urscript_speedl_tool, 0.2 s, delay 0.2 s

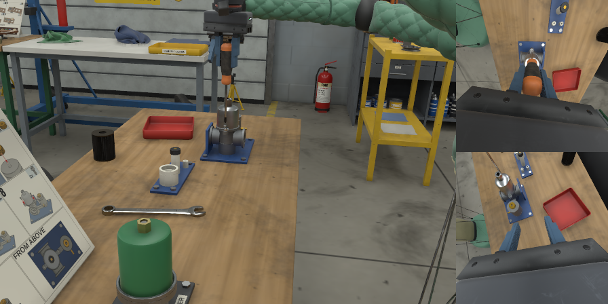R -18 241 1415, -19 75 -63, -96 0 29, 50. L 2 203 1148, -1 100 0, -93 0 36, 29. Camera 467, 1 36 93, 100 -2 0

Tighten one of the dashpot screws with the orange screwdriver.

speedl(in_tool([0.000, 0.000, 0.000, 0.00, 0.00, 0.00]), a=5) # right
rq_move(139) # right
speedl(in_tool([0.003, -0.003, 0.010, 0.00, 0.00, 0.53]), a=5) # left
rq_move(255) # left
